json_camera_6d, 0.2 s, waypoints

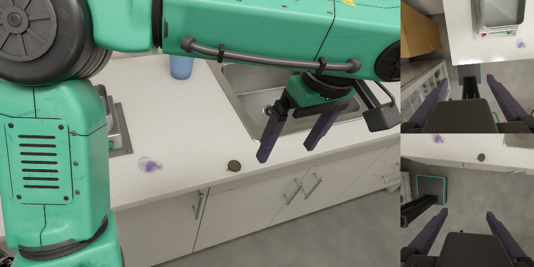R 140 24 449, -11 65 75, 94 -19 30, 80. L -408 -60 391, -11 65 75, 94 -19 30, 80. Camera 674, 11 -65 -75
{"right": {"position": [0.140, 0.024, 0.449], "rotation": [-0.337, -0.736, 0.587, 0.936, -0.192, 0.297], "gripper": 0.080}, "left": {"position": [-0.408, -0.060, 0.391], "rotation": [-0.336, -0.736, 0.588, 0.936, -0.190, 0.298], "gripper": 0.080}}

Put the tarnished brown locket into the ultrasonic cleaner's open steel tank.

{"right": {"position": [0.138, 0.025, 0.472], "rotation": [-0.321, -0.739, 0.593, 0.941, -0.178, 0.287], "gripper": 0.077}, "left": {"position": [-0.408, -0.061, 0.391], "rotation": [-0.336, -0.736, 0.587, 0.936, -0.190, 0.297], "gripper": 0.080}}
